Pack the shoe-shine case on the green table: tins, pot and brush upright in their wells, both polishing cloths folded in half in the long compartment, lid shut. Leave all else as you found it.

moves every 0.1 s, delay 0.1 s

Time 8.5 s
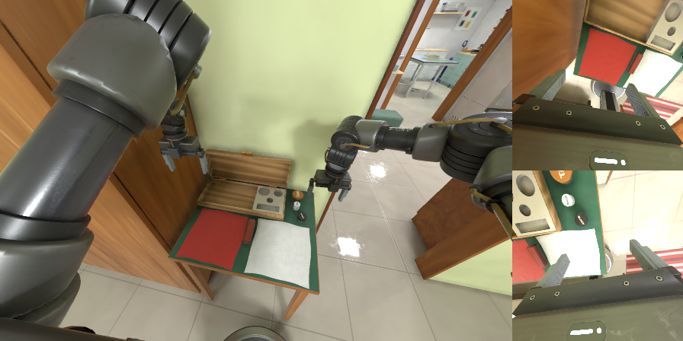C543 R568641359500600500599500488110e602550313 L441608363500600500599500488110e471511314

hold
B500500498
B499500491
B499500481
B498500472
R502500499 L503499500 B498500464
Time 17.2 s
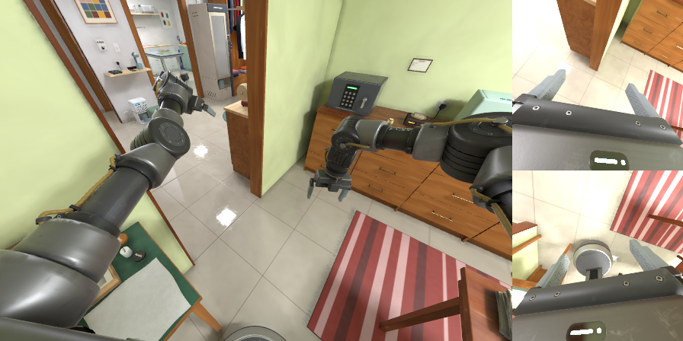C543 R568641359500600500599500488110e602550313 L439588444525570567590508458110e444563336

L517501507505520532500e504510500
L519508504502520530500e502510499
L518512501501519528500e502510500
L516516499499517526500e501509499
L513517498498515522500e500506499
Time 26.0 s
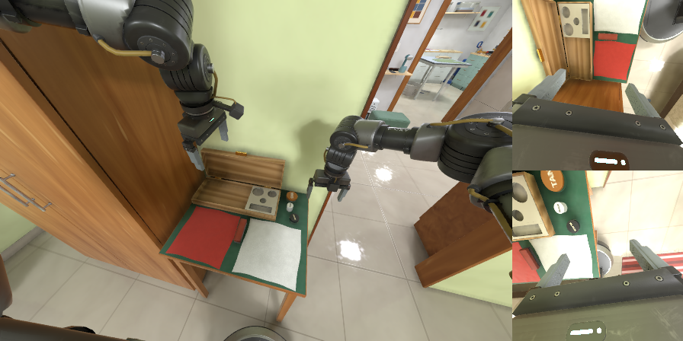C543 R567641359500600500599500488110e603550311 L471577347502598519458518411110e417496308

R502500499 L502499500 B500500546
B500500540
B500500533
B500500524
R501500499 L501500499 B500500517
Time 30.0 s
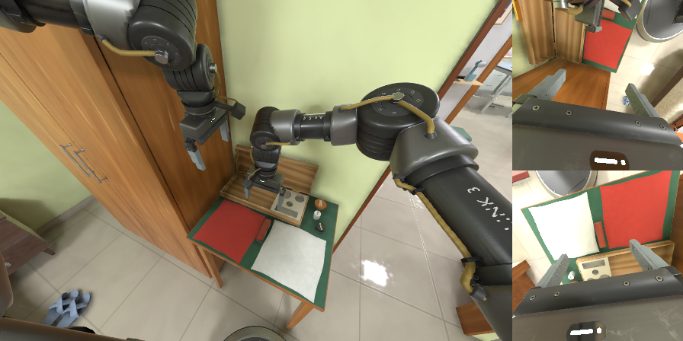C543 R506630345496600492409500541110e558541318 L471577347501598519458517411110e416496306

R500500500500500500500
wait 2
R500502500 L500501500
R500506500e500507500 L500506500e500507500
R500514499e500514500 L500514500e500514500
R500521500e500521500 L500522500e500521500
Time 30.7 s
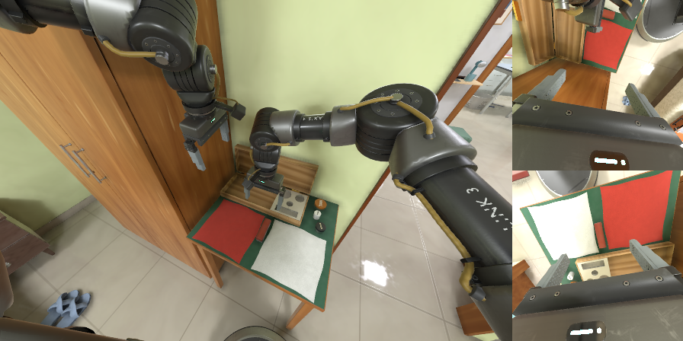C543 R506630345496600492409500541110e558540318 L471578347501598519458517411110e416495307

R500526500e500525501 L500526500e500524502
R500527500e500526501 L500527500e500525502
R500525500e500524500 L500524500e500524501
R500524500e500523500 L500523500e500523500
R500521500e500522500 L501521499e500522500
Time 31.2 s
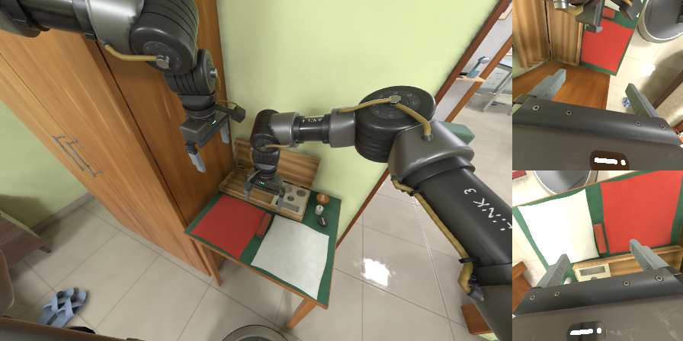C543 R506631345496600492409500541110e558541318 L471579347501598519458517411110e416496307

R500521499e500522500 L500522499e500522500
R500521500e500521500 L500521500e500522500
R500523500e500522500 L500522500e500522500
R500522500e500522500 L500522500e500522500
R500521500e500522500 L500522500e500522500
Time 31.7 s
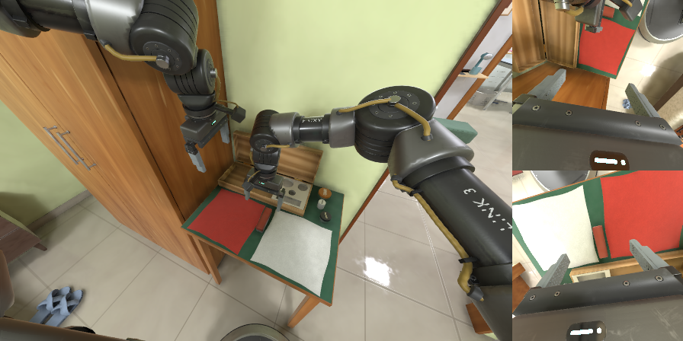C543 R506632345496600492409500541110e557541318 L471579347501598519458517411110e416496307

R500521500e500522500 L500521500e500522499
R500518500e500520499 L500518500e500521498
R500512500e500514499 L500512500e501516497
hold
hold
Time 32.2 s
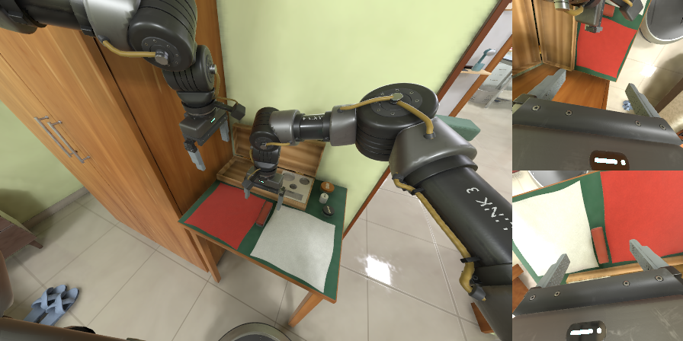C543 R506630345496600492409500541110e557540318 L471577347501598519458517411110e416496306

hold
hold
hold
R503515507502500499470
R507529513505500498460
R509538517506500497460
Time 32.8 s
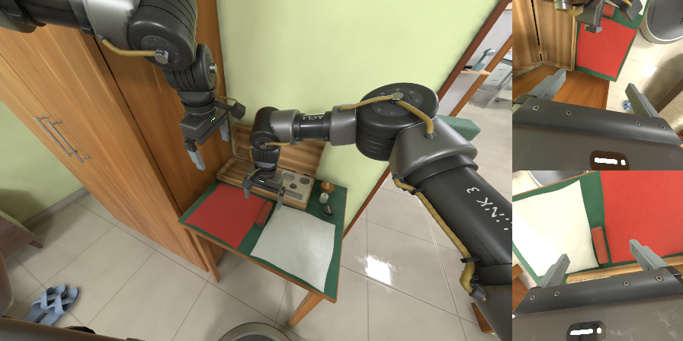C543 R506631346497600493409500541110e557541318 L471577347501598519458517411110e416496306

R508537517505500498460 L501500500
R506534515503500499470
R505529511502500499500
R503518506
R501507502
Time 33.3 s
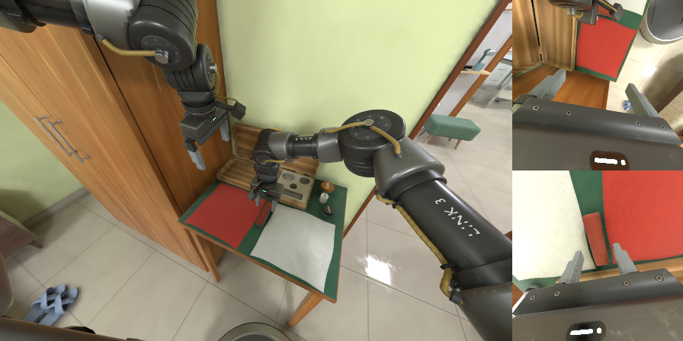C543 R510648353500600499409500541054e554553320 L471577347501598519458517411110e416496306

hold
hold
R499506497
R497512494
R497517494
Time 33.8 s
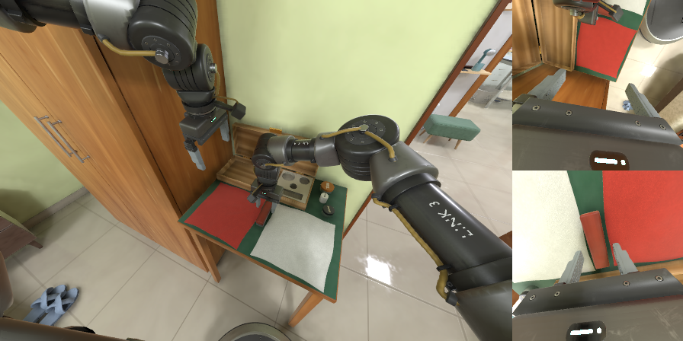C543 R510651353500600500409500541054e554555320 L471577347501598519458517411110e416496306

R498516497
R499512498
R500506499
R500502500
hold
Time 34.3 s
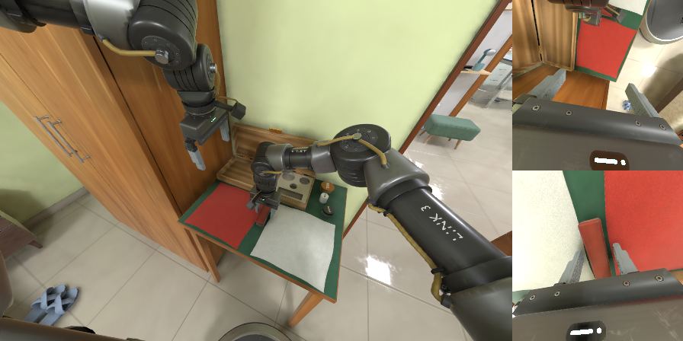C543 R509657352500600500409500541054e553559320 L471577347501598519458517411110e416496306

hold
R500500500500500500460
R500500500500500500460
R500500500500500500460
R500500499500500500464
hold
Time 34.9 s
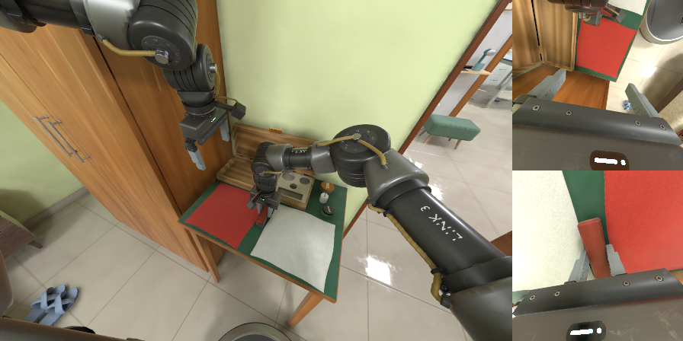C543 R509657352500600500409500541031e553559320 L471577347501598519458517411110e416496306

hold
R500497500
R500484500500501500500
R500470500500503500500
R501467500500509500500
R502474501500516500500
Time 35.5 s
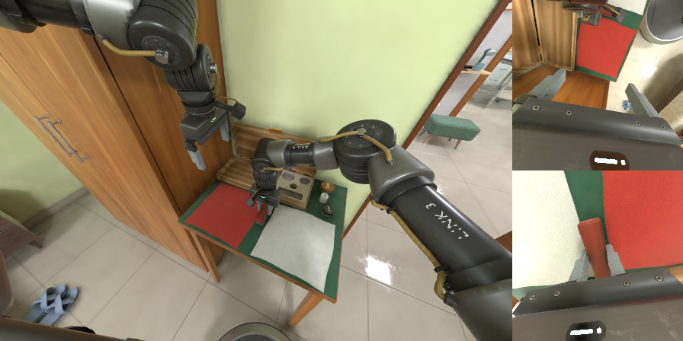C543 R509653352500600500409500542031e554555320 L471577347501598519458517411110e416496306

R504484503500520500500
R506491505500521500500
R511495508499521500500
R514496511500521500500
R517498512500521500500
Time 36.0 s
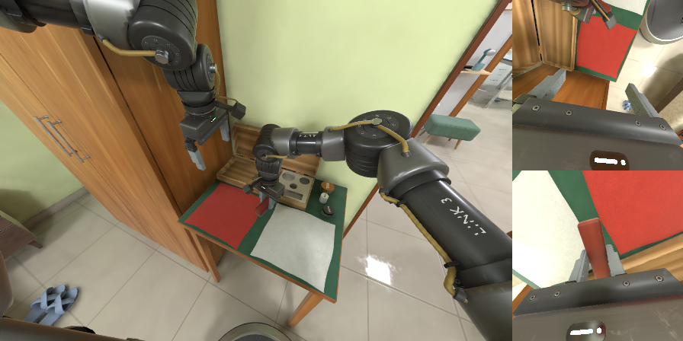C543 R511644354500600500427500568031e558552320 L471577347501598519458517411110e416496306

R517499512500521500500e509502501
R517500512500521500500e506500500
R515500512500520500500e505501500
R514500512500520500500e506506501
R515499512500521500500e506503501
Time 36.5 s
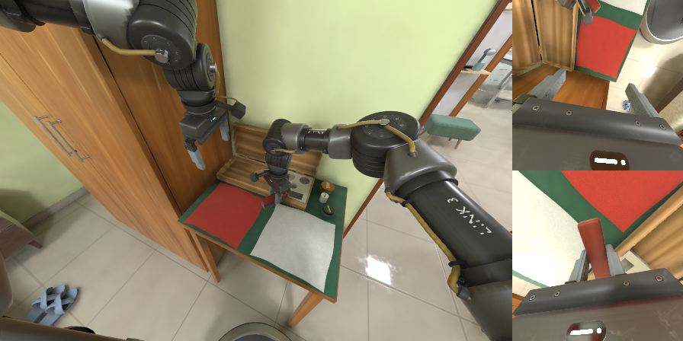C543 R519642360500600500455500589031e561553320 L471577347501598519458517411110e416496306

R516500511500521500500e503498500
R516500511500521500500
R515499512500521500500
R515499511500521500500
R515500511500521499500
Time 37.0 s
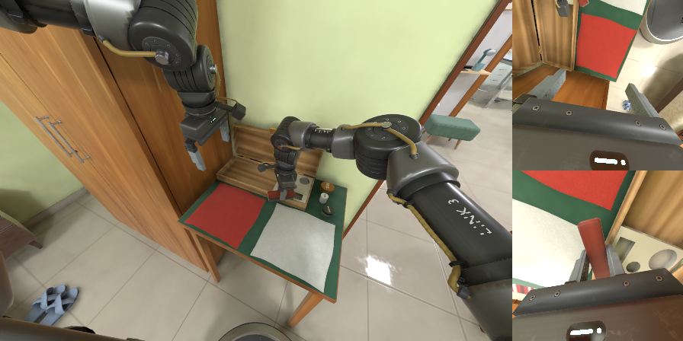C543 R527643366499600500489500599031e563555320 L471578347501598519458517411110e416496306

R515500511500520499500e501502501
R516501512500520500500e500499500
R518501514501521500500
R516503514501521500500
R511506511500519500500
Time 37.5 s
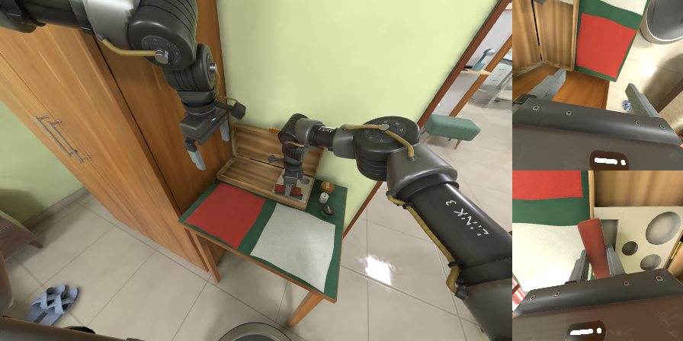C543 R534643372500600500524500597031e564556321 L471577347501598519458517411110e416496306

R505505506500512500500
hold
R500500500
R500500499500500500500
hold
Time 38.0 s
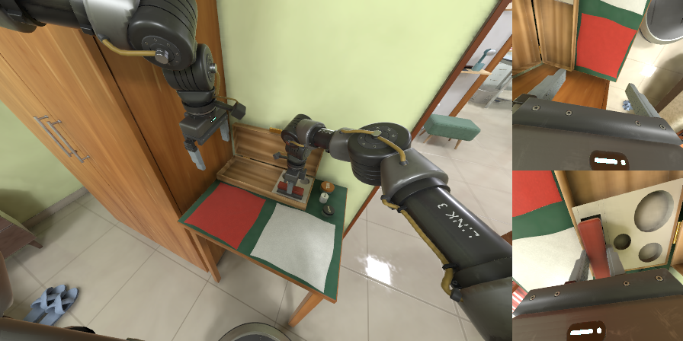C543 R537645375500600500541500591031e562559321 L471577347501598519458517411110e416496306

R500501500500501500500
R500504501
R500506500500501500500
R500508500
R500509500
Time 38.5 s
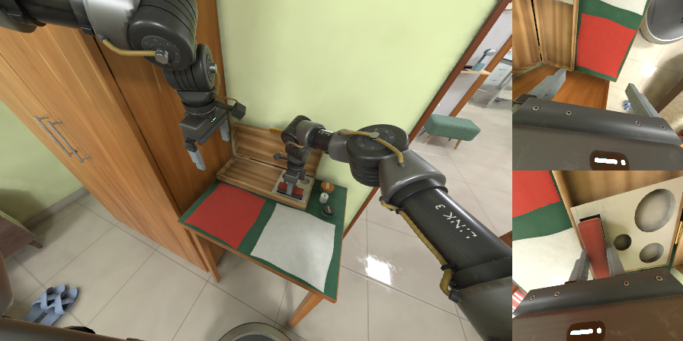C543 R537646375500600500543500590031e562560321 L471577347501598519458517411110e416496306

R500509500
R500507500
hold
hold
hold
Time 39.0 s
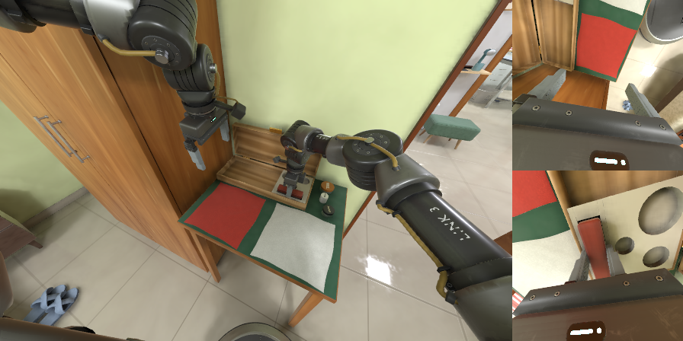C543 R537650375500600500543500590031e561562321 L471577347501598519458517411110e416496306

R500500500500501500512
hold
hold
hold
R500497499
R501484498
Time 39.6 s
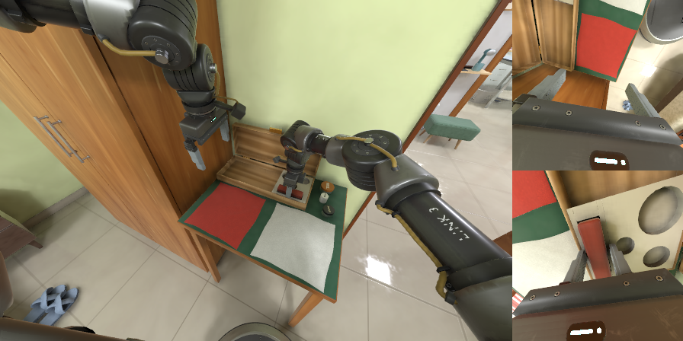C543 R537650375500600500544500590043e561563321 L471577347501598519458517411110e416496306

R502471497500501500505
R509471498502505502500
R516482499504511503505
R525493502506515505500
R528499504507517506505
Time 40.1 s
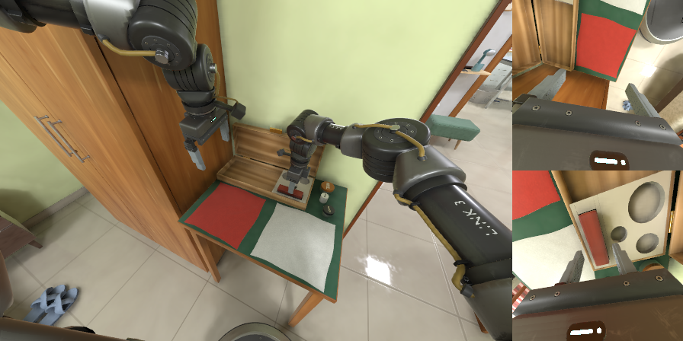C543 R541641374498600503549498587053e571556321 L471577347501598519458518411110e416496306

R530502504508517506500
R528502504508517506505
R529502504507518506500
R529502504507518506505e541505487
R530502504507517506500
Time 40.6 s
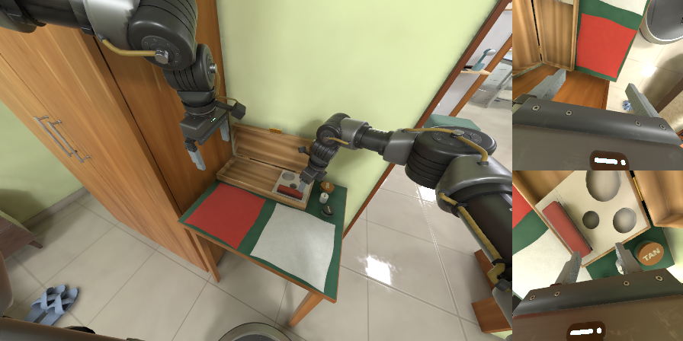C543 R553641376492598516570495571063e594558316 L471577347501598519458517411110e416496306

R530502504508517506505
R530502504508517506500
R530502504508518506505
R531502505507517506500
R532504506507517505504
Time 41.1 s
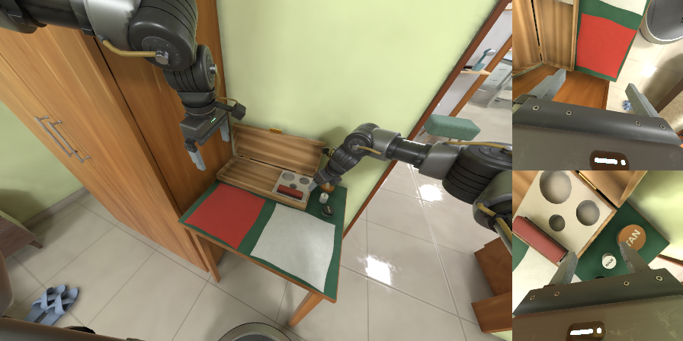C543 R569642378489594532590496544078e612562309 L471578347501598519458517411110e416496306

R530506508507516505500
R527509511506514505500
R522515517504509503500
R516518521
R508514515
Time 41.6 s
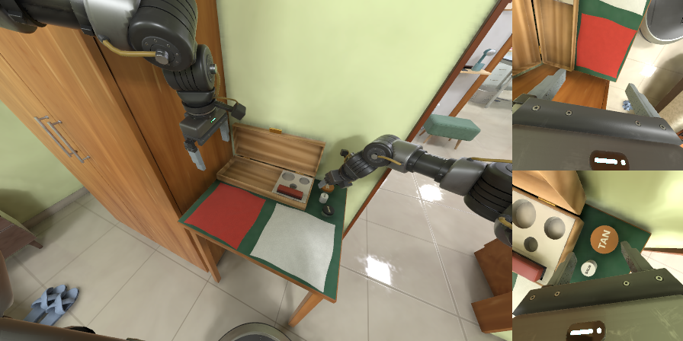C543 R582646384491589544598500520082e621569303 L471577347501598519458517411110e416496307

R502506507
hold
hold
hold
R499507504
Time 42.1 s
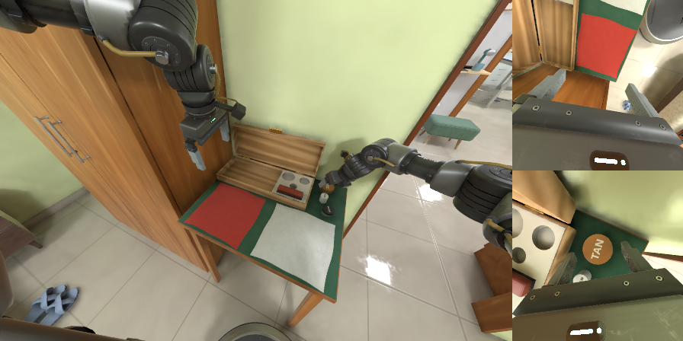C543 R584649387491589544598500520082e619571305 L471577347501598519458517411110e416496306

R498515508e490506506
R498520507e490508505
R499517504
R500512501
R500506500
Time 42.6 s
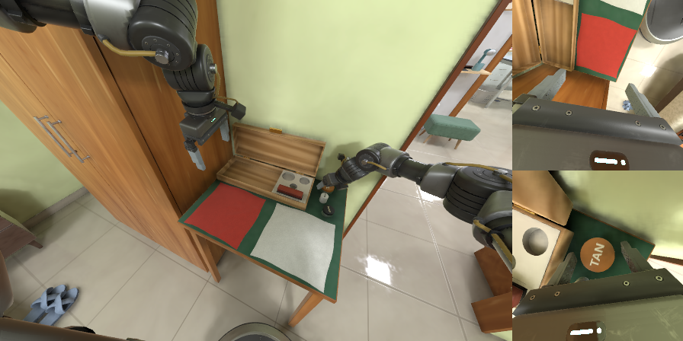C543 R584656390491589544598500520082e615574306 L471577347501598519458517411110e416496306

hold
hold
R499500500500500500460
R500500500500500500460
R500500499500500500460
R500499499500500500460
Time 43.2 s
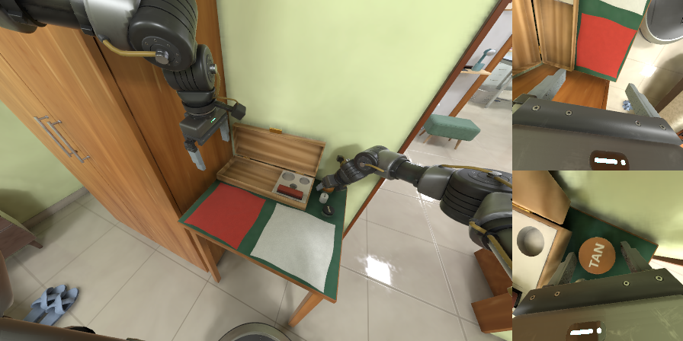C543 R584657390491589544598500520073e615575306 L471577347501598519458517411110e416496306

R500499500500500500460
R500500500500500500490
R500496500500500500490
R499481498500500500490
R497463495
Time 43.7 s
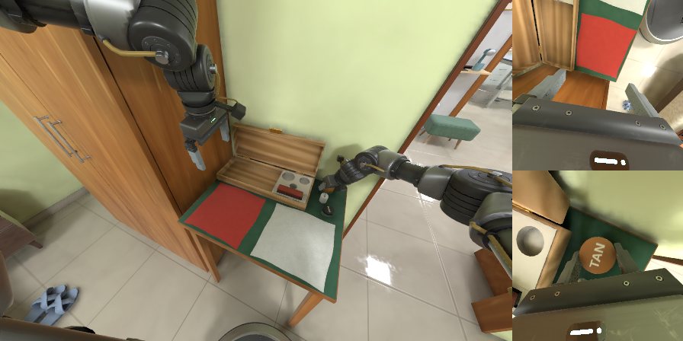C543 R584657390491589544598500520058e615575306 L471577347501598519458517411110e416496306

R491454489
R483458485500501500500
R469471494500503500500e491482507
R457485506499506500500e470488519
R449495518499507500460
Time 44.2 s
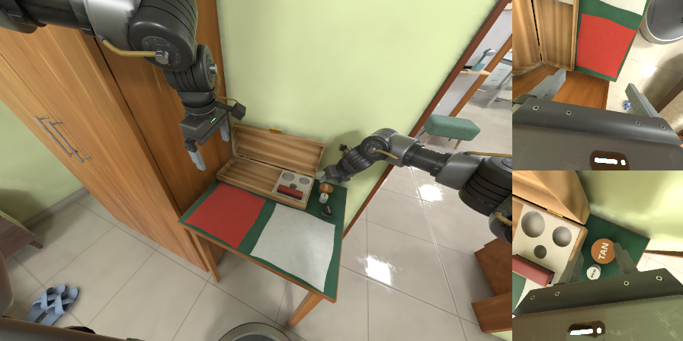C543 R578639386492589545598500518048e618565306 L471577347501598519458517411110e416496307

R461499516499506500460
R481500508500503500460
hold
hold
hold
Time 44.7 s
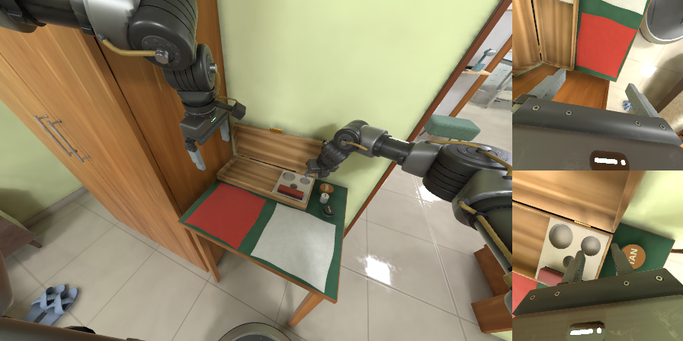C543 R563638391495589545599500510048e604564313 L471577347501598519458517411110e416496306

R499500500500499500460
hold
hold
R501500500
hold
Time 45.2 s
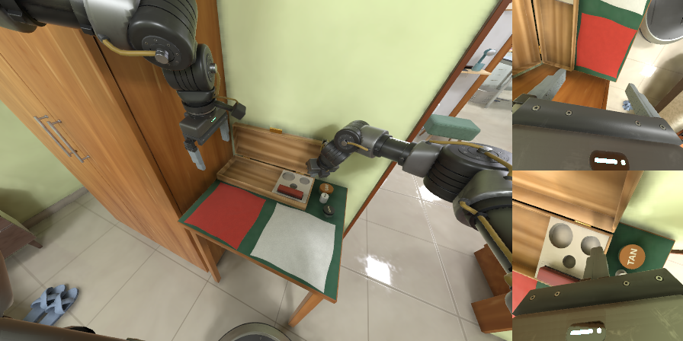C543 R563638391495589545599500511000e605564313 L471577347501598519458517411110e416496306

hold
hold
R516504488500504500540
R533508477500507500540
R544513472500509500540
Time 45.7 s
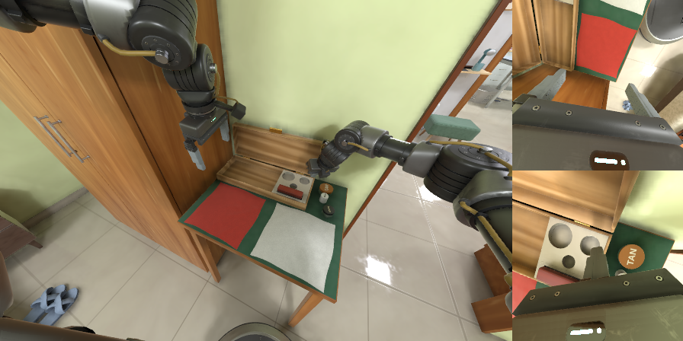C543 R565639390495589545599500510000e606564312 L471577347501598519458517411110e416496306

R541515478500509500540
R531521491500506500540
R519524505500503500540
R508518508500500499540e496507502
R503507505500500499540
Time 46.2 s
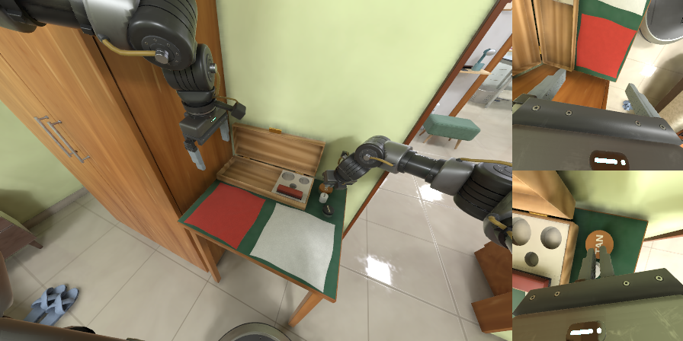C543 R581647383500589545600500498016e618570305 L471577347501598519458517411110e416496306

R501500501500500500540
R500499499500500500537
hold
hold
hold
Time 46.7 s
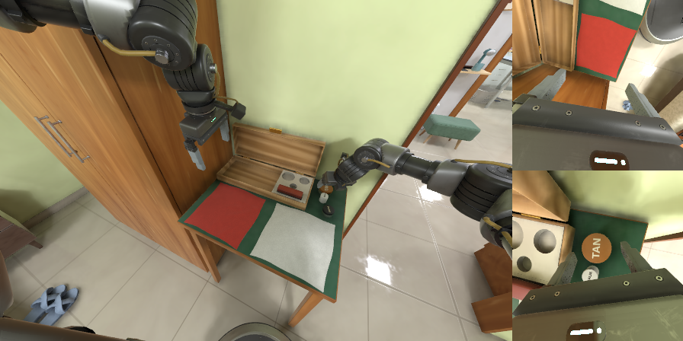C543 R582649384501589545600500499082e617570306 L471577347501598519458517411110e416496306

R499507504
R499514507
R499520506
R500518503
R500513501
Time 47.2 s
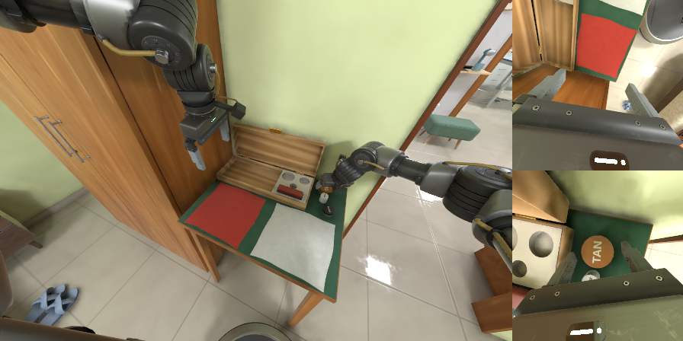C543 R582653386501589545600500499082e615573306 L471577347501598519458517411110e416496306

R500506500
hold
hold
R500499500500500500460
R500500500500500500460
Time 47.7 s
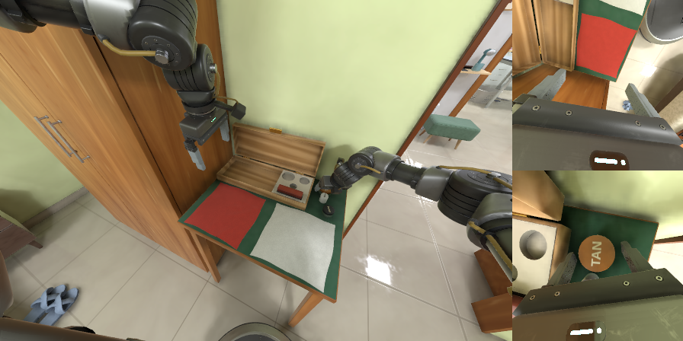C543 R582657386501589545600499499082e614575306 L471577347501598519458517411110e416496306

R500499500500500500460
R500500500500500500460
R500500500500500500490
R500500500500500500490
R500497499500500500490
R499481499
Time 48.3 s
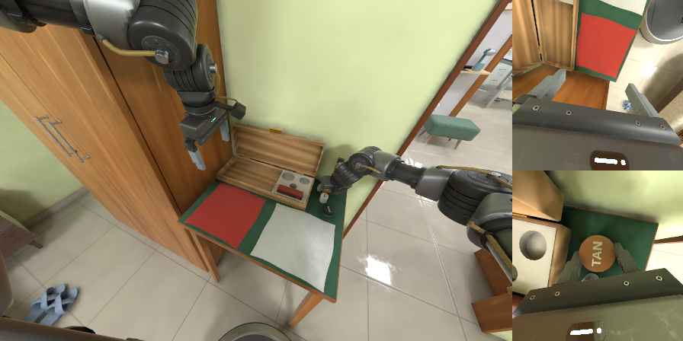C543 R582657386501589545600500499058e614575306 L471577347501598519458517411110e416496306

R498463498
R494453497e504470501
R487458495
R472470504
R458485514
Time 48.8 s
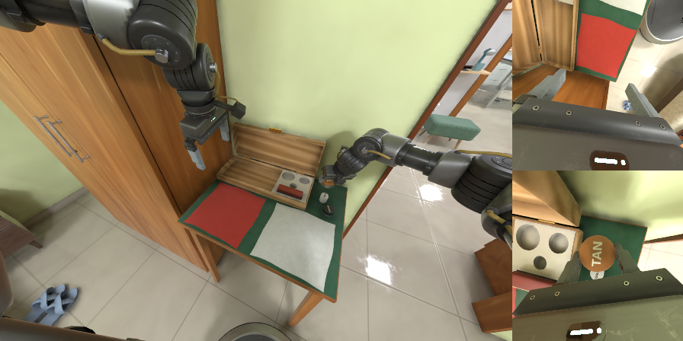C543 R579640385501589546600500499058e616566307 L471577347501598519458517411110e416496306

R448495521
R446499523
R446500523e445500520
R447500523e442500517
R451501522e442500513
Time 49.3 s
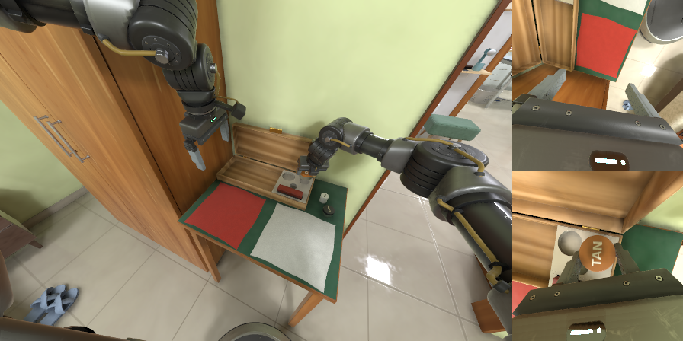C543 R554638395501589545600500499058e594565316 L471578347501598519458517411110e416496306

R457506520e444506509
R472514517e457510504
R487521512e473514500
R499517506e489511499
Re498504499
